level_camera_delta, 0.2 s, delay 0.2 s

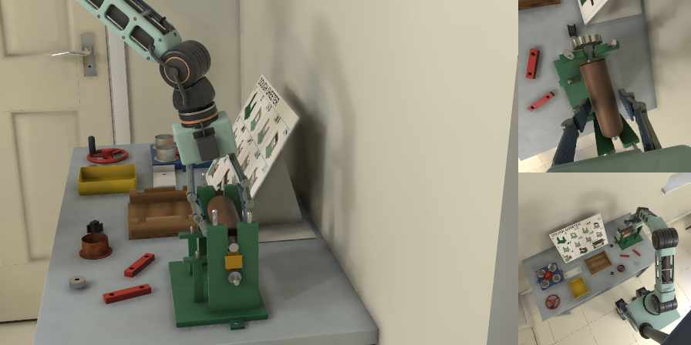R -62 514 1218, 21 98 3, 96 -21 16, 64. Base. Camera 658, 0 33 94, 100 1 0

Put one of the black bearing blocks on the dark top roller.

R500428499
